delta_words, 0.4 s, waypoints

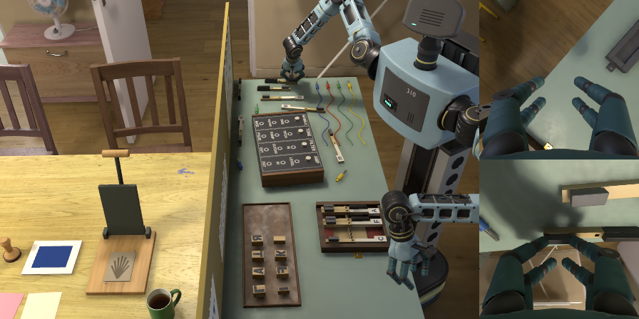R 188 1226 1912, 6 90 42, -99 0 15, 26, tips 19 -21 131, 19 21 131, -19 12 128, -19 -12 128. L 409 1132 764, 27 92 -30, -77 2 -64, 42, tips 19 29 130, 19 -29 131, -19 -29 131, -19 29 131. Base. Camera 1264, -3 67 74, 100 4 0

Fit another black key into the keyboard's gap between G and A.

R up 6 close 15t500511497i500484495m500494498r500506498 L right 0 tipaway 0 open 1t500500500i500500500m500500500r500500500 B500500500
